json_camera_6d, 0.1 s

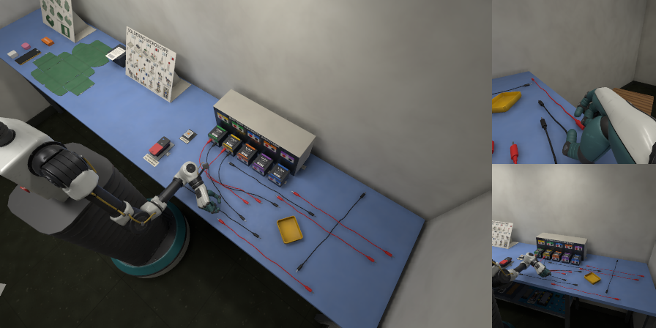R -118 198 1203, 72 51 46, -6 71 -70, 12, tips 17 28 106, 17 66 108, 7 43 74, -10 40 66, -21 39 59. Base. Camera 1207, -3 -49 -87
{"arm": {"position": [-0.118, 0.198, 1.203], "rotation": [0.690, -0.480, -0.542, -0.056, 0.710, -0.702], "gripper": 0.012, "thumb": [0.017, 0.028, 0.106], "index": [0.017, 0.066, 0.108], "middle": [0.007, 0.043, 0.074], "ring": [-0.010, 0.040, 0.066], "little": [-0.021, 0.039, 0.059]}, "base": [0.000, 0.000, 0.000]}

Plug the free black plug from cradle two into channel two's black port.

{"arm": {"position": [-0.080, 0.206, 1.203], "rotation": [0.733, -0.358, -0.579, -0.144, 0.750, -0.646], "gripper": 0.013, "thumb": [0.017, 0.027, 0.106], "index": [0.017, 0.066, 0.108], "middle": [0.007, 0.044, 0.074], "ring": [-0.010, 0.041, 0.065], "little": [-0.021, 0.039, 0.059]}, "base": [0.000, 0.000, -0.001]}
